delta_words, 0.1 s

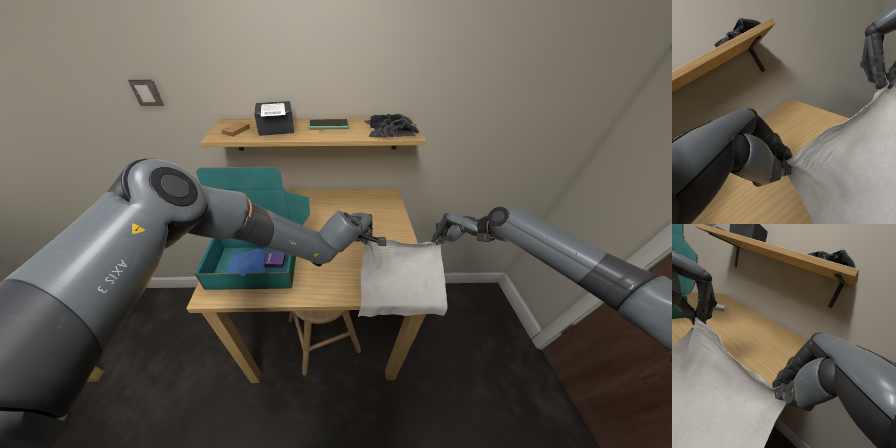R 311 552 541, -39 92 9, -31 -22 92, 0, tips 15 42 123, 24 49 125, 6 51 125, -13 48 121. L 94 551 541, 22 96 17, -23 22 -95, 0, tips 13 -43 123, 24 -49 125, 6 -52 127, -13 -47 121. Base. Head 0 42. Camera 1451, 0 67 74, 100 0 0

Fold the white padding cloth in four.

R right 0t505528487i498483492m500489495r500500500 L right 0t508472487i498518492m500514493r499500500 B500500500 E499500
